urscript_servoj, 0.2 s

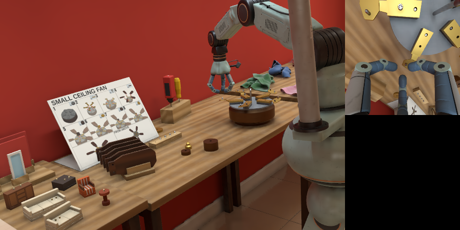R joints 26 63 49 2 64 -146, 603 -304 141, -1 0 -100, -48 88 1, 26, tips 0 -21 133, 18 10 132, -18 11 133. Torso joints 314. Base. Camera -546 1193 617, 68 -68 -29, -73 -68 -11
servoj([0.4612, 1.0956, 0.8628, 0.0422, 1.1150, -2.5527])
rq_move(209)
set_thumb([0.000, -0.021, 0.133])
set_index([0.018, 0.010, 0.132])
set_middle([-0.018, 0.011, 0.133])
set_torso([0.314])
set_base([0.000, 0.000, 0.0000])

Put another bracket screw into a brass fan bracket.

servoj([0.3729, 1.1015, 0.8505, 0.0381, 1.1265, -2.5500])
